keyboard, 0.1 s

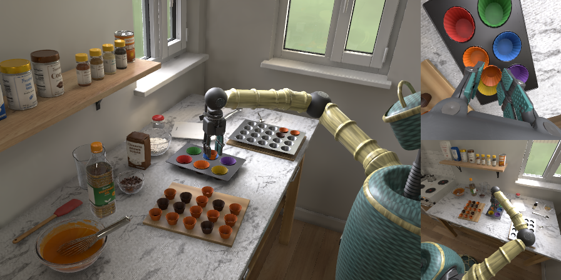R 41 814 1401, -1 100 0, 91 1 41, 38. Base. Camera 913, 2 48 88, 100 -4 0

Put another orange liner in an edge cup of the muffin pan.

> d18 w21 q1 x1
